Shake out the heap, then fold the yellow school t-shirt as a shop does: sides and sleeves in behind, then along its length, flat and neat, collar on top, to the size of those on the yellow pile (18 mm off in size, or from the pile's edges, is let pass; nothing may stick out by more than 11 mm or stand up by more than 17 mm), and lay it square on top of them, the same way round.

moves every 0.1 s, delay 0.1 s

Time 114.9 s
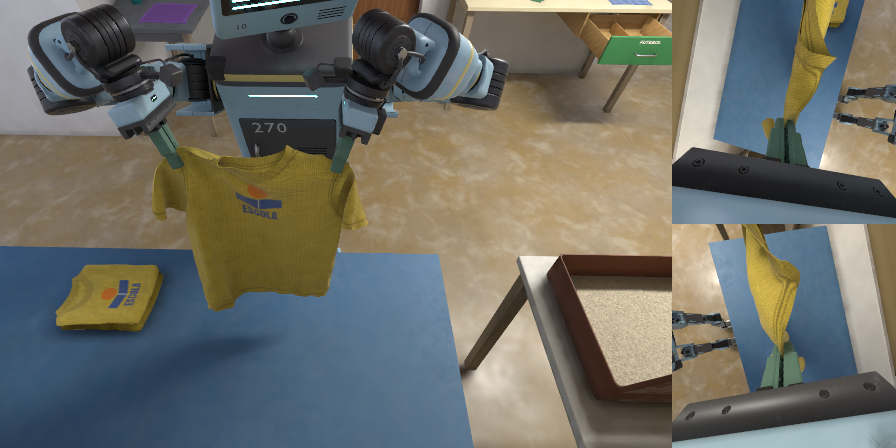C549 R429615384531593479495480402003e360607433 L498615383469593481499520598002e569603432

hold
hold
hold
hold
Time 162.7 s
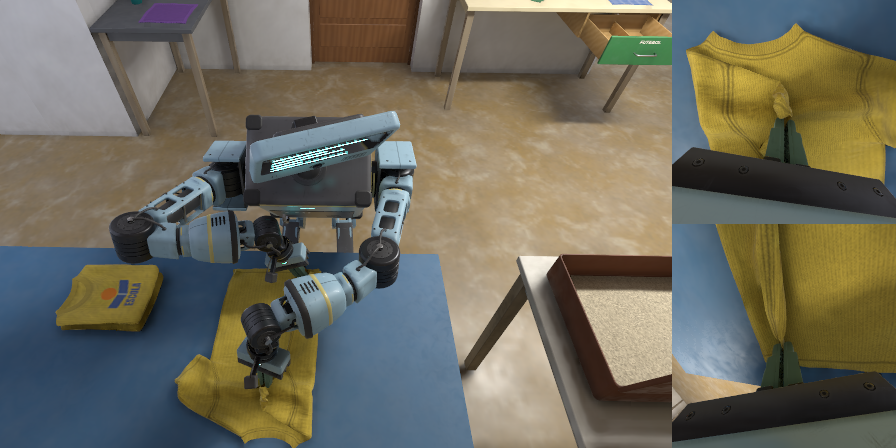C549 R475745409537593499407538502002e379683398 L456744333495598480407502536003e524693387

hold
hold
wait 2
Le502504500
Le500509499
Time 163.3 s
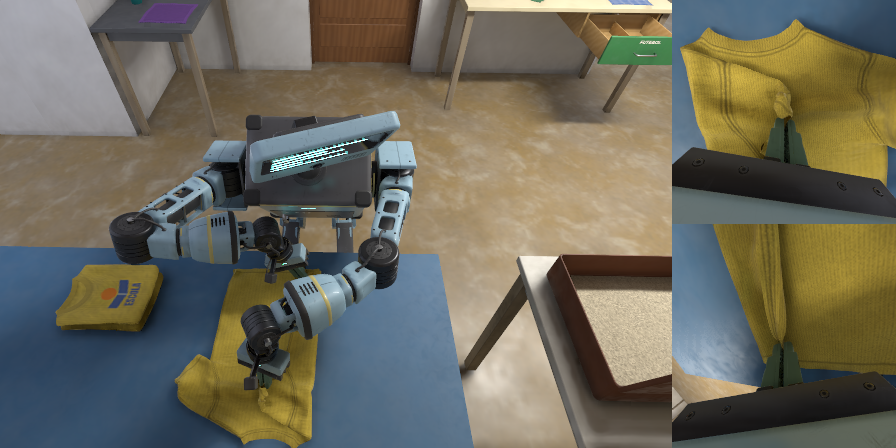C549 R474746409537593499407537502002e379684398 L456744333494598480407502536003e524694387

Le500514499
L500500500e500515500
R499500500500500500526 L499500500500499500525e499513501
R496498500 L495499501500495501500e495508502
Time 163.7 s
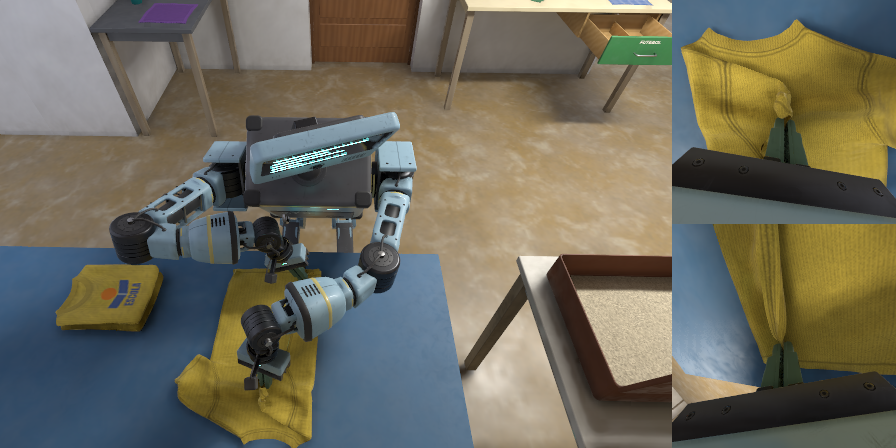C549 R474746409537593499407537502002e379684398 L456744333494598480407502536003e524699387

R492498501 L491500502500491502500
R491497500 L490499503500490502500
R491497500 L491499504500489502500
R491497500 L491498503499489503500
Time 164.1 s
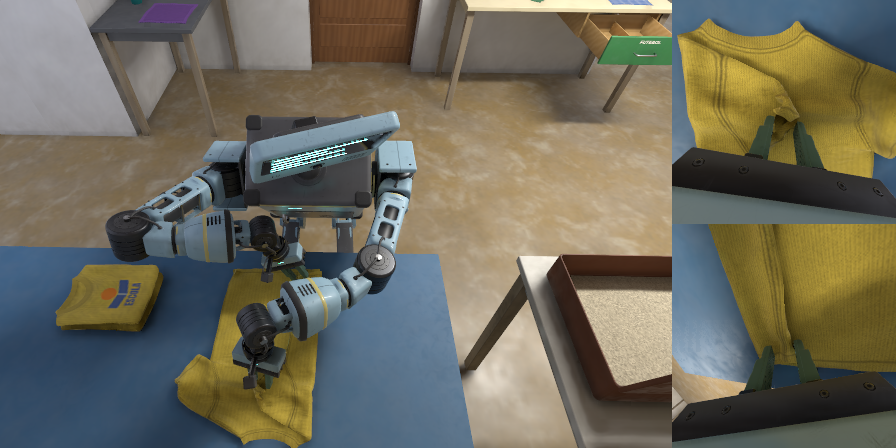C549 R472745409537593499407538502028e376684399 L453744334494598479403500526028e520701388

R492496500 L492496503499489503500
R492488500500500504500e497486505 L494488504500491502500
R491480500500499507500 L496478504499494501500
R491477500500500508500 L498473503499495501500
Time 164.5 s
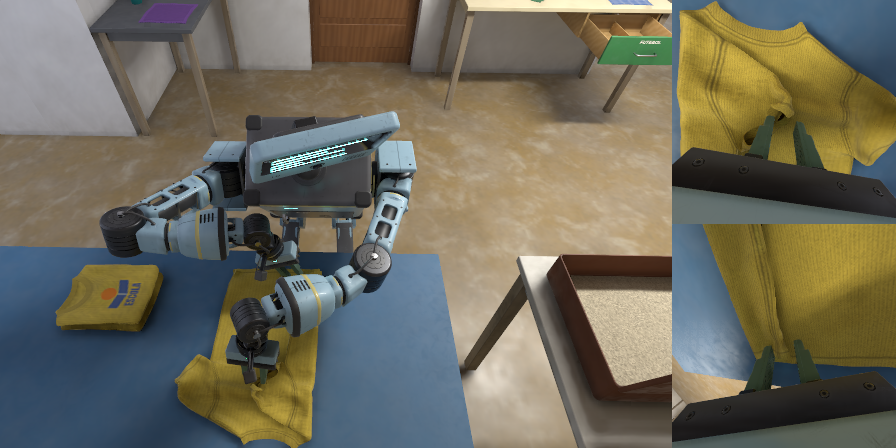C549 R468742409536593499407536502028e372682402 L450742336494597478401496510028e518700389

R492479500501500508500 L499476503499495501500
R495486500 L499486501
L500496500500499500500
L499500500
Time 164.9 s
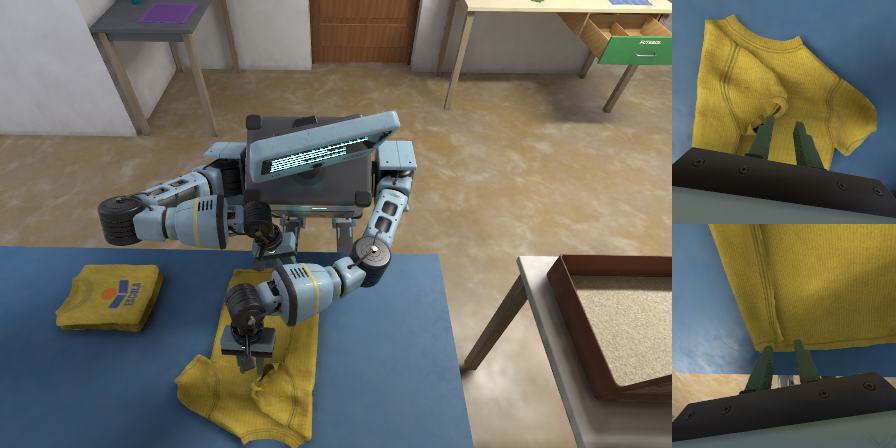C549 R465733409526597500403526502028e374675404 L449732337494597476400495503028e517695389

hold
L501500500500499501500
L504501499502492502500
L507502498503486503500
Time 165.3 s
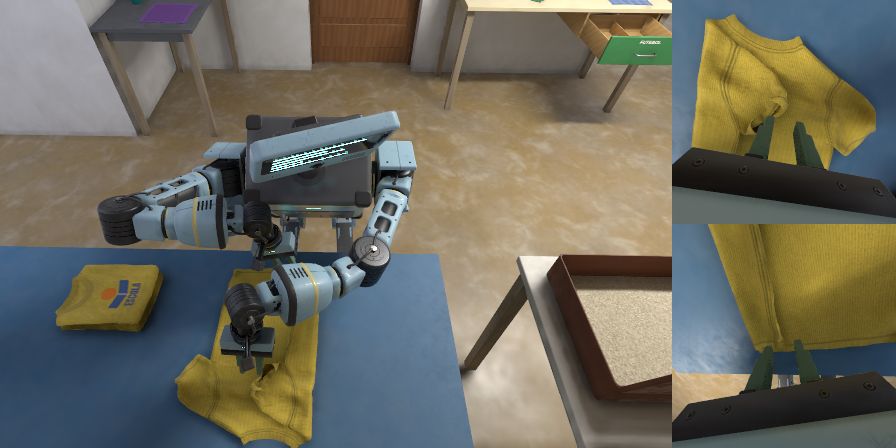C549 R464733409526597500404526502028e374675404 L449732337494597476400495502028e517695389

L508503497503483504500
L509503497504482504500
L510503497504482503500e506500499
L509503498503483503500e507499498
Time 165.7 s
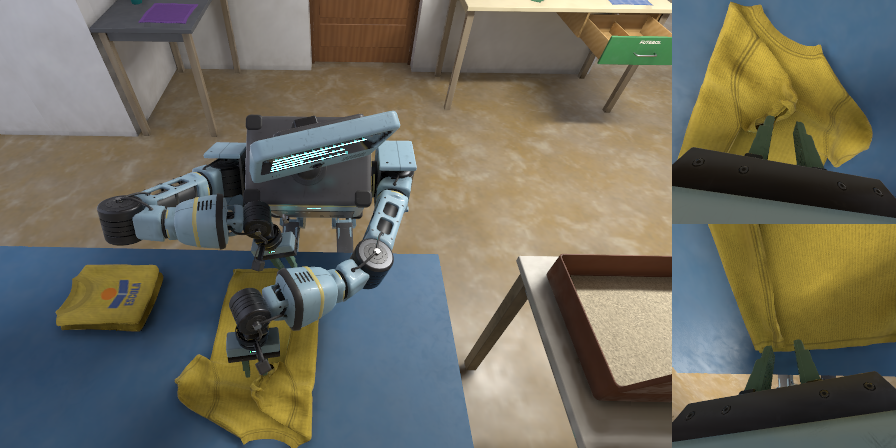C549 R465733409526597500404526502028e374675404 L452733336494598480403490478028e519697389

L508503498503483504500
L508503498504483504500
L509503497504483504500
L508502497504483504500
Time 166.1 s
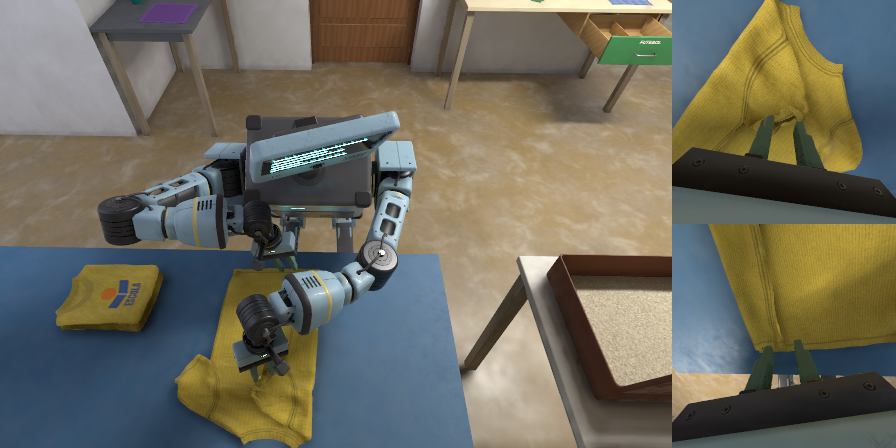C549 R465733409526597500404526502028e374675404 L456734335494598483413486453028e521697388

L508503498503483503500
L509503498503482503500
L509503497504482504500
L508503497504483504500
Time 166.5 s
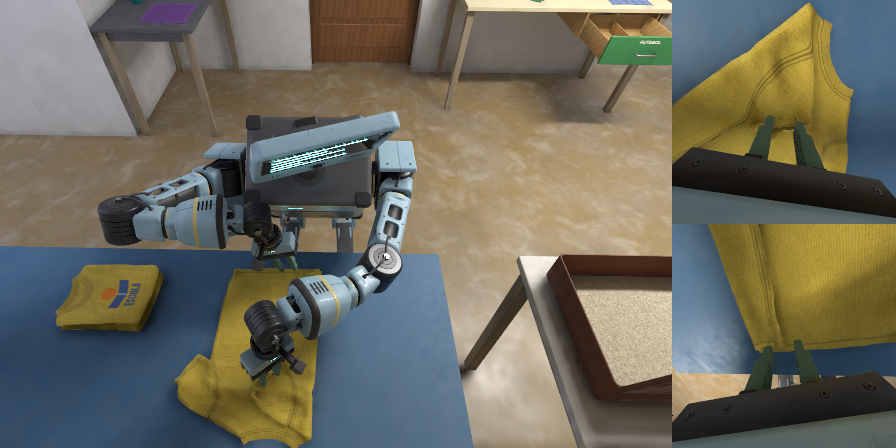C549 R465733409526596500404526502028e374675404 L460735334492599486430485430028e524699387

L508503497503483504500
L508503498503484503500
L506510499502490502500
L503516500e508508499
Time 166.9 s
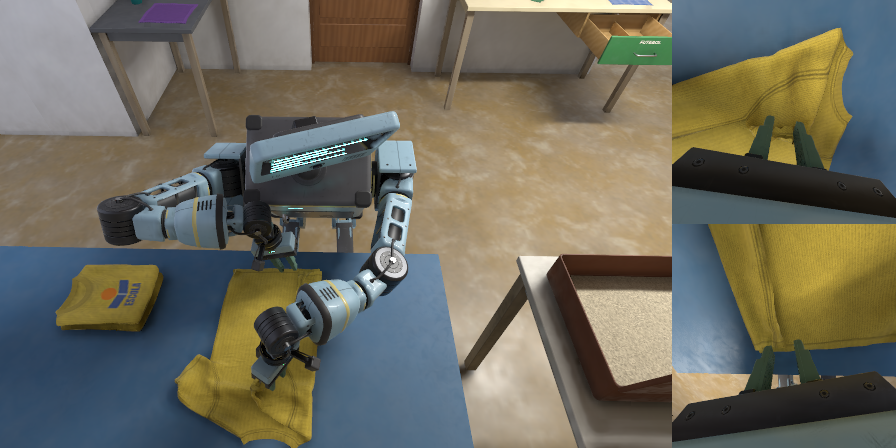C549 R465733409526597500404526502028e374675404 L464737333490599490451486414028e527701386

L502519500e506508499
L501518500e503508499
L494511504
L488504507
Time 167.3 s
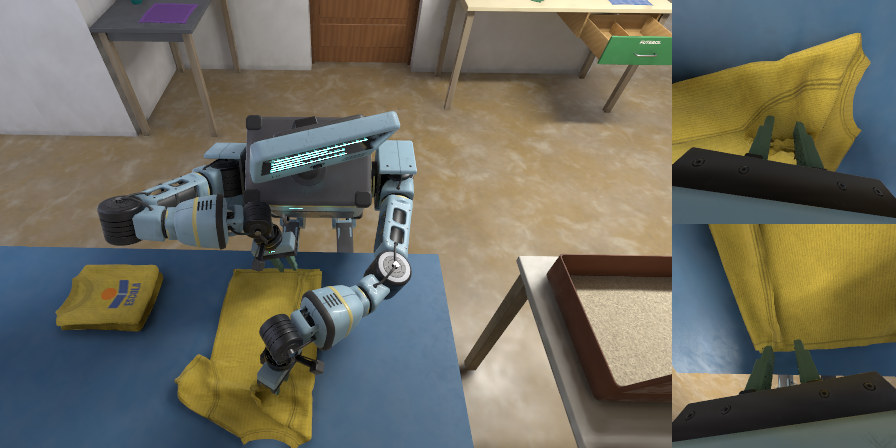C549 R465733409526597500404526502028e374675404 L465744333489599490454486413028e530705386

L484500509
L484500508
L485500508
L484500509
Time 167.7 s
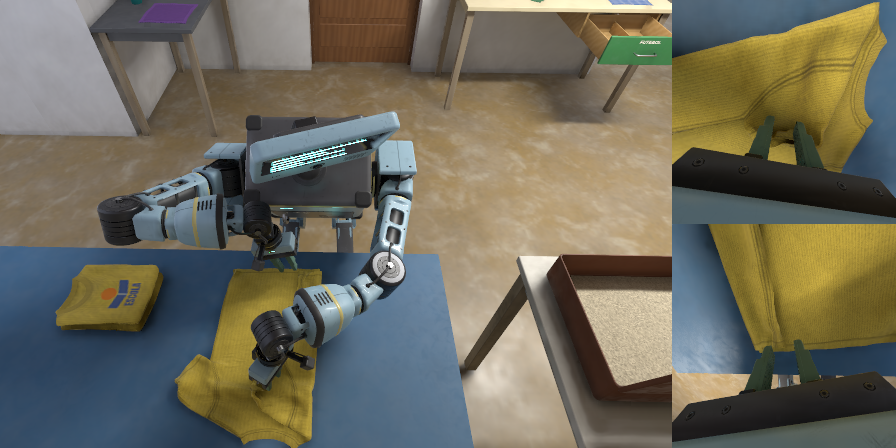C549 R465733409526597500404526502028e374675404 L459745336489599490453486413028e526706387

L484500509
L484500508
L485501508
L486498508
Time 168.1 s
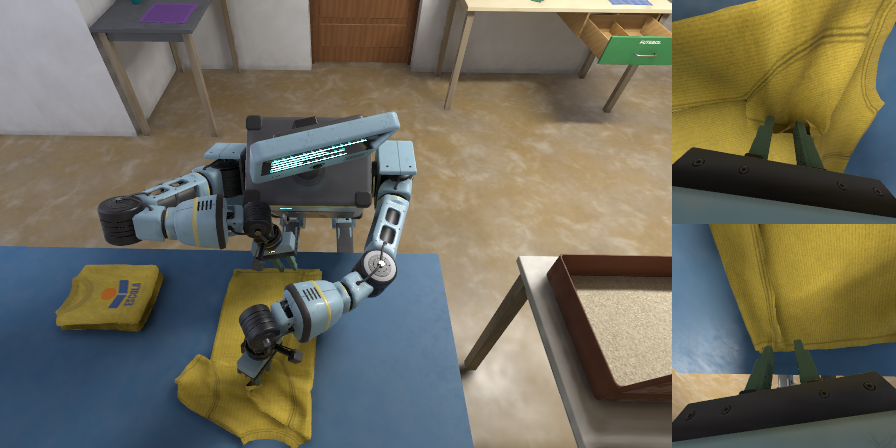C549 R465733409526597500404526502028e374675404 L452745340489599490453486413028e521706388

L490486505499500501500
L493472503497500502500
L496465502496500503500
L497468502497500502500e503481500
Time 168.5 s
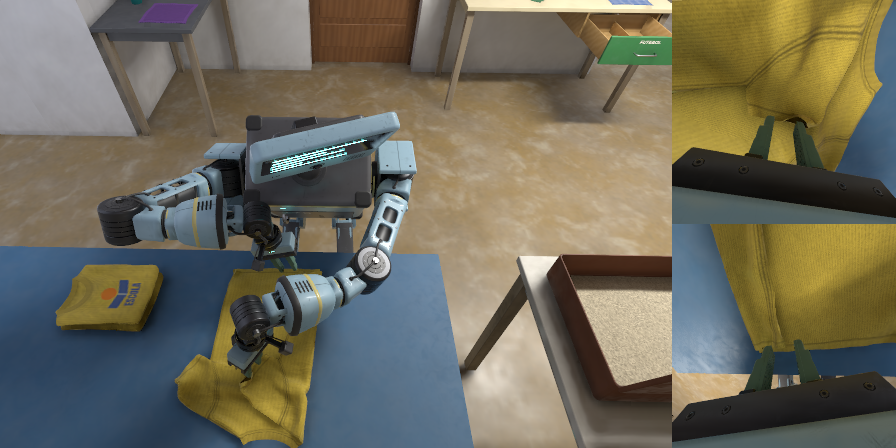C549 R465733409526597500404526502028e374675404 L447739342488598488454483413028e518703389

L498480501
hold
L500500500500500501500
hold
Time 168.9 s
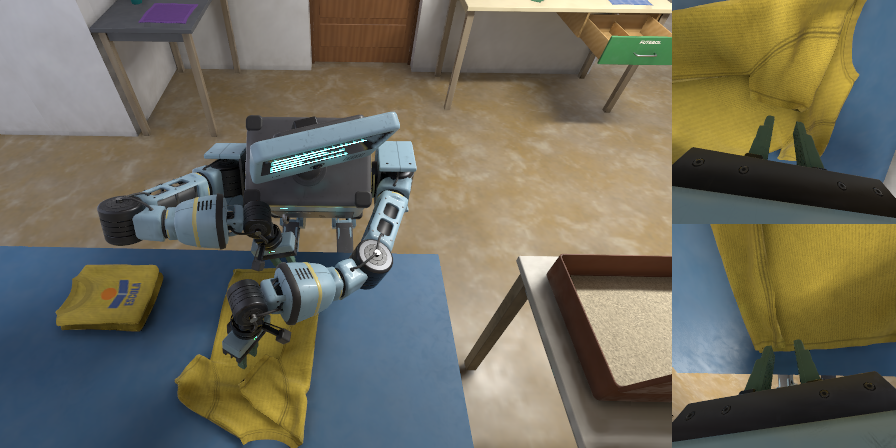C549 R465733409526597500404526502028e374675404 L446730343486598485454480413028e518697389

hold
hold
R490496495500500501510 L509495501500507497510
R480492490500500502500 L518490502499514495500
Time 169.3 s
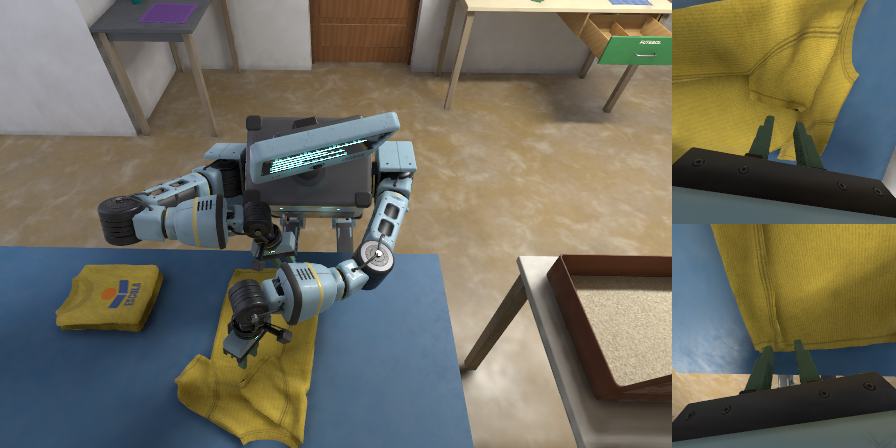C549 R465733409526597500404526502028e374675404 L446730343485598485454480414028e519698388

R476490488500500502500e481500515 L521488502499516495500
R476490488500500502500e481499516 L521489503499516495500
R477491487500500502500 L521489503499516495500
R477491488500500502500 L521489503499516494500
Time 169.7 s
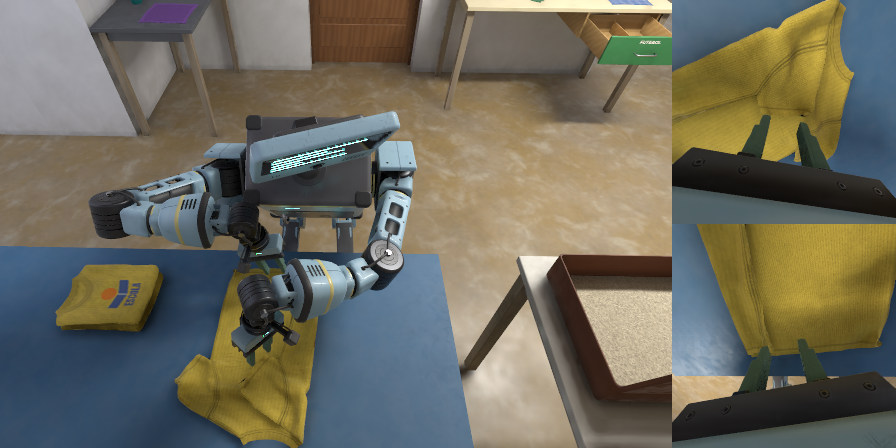C549 R455729405524597500403524502038e365675410 L454726344489598486435482426038e525695387

R477490488500500502500 L521489502499515494500
R476490488500500503500 L521489502500515495500
R477491488e488511509 L521488503500516495500e516488500
R477491488500500502500e488511508 L521488503499516494500e518482500
